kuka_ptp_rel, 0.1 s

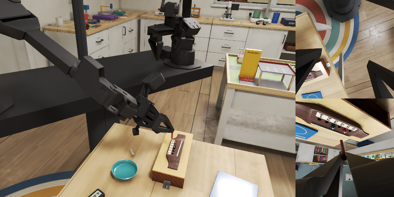R joints 35 42 80 74 27 -111, 529 -27 867, 30 76 -58, -95 18 -26, 6. L joints 52 25 64 3 94 53, 342 96 1009, -7 1 -100, -2 100 2, 66. Camera 890 -382 1228, -71 53 -47, 58 81 4

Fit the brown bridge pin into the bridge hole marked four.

R: PTP_REL {A1 -0.02, A2 0.81, A3 -0.05, A4 3.64, A5 -0.21, A6 1.10}
R: GRIP(1.3)
